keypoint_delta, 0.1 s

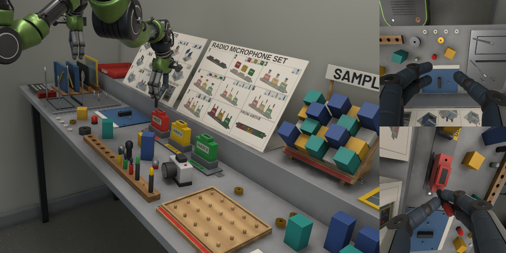R -94 350 1211, -13 97 -21, -50 -25 -83, 1, tips 0 -11 145, 12 6 147, -12 8 147. L -407 229 1260, 0 100 0, -52 0 86, 32, tips 0 25 145, 12 -24 147, -12 -24 147. Base. Camera 501, 3 36 93, 100 -8 0

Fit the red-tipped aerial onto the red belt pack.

R499503500499499495503501503t500505498i500497499m500496498 L500500500502500497498500505t500500500i500500500m500501500
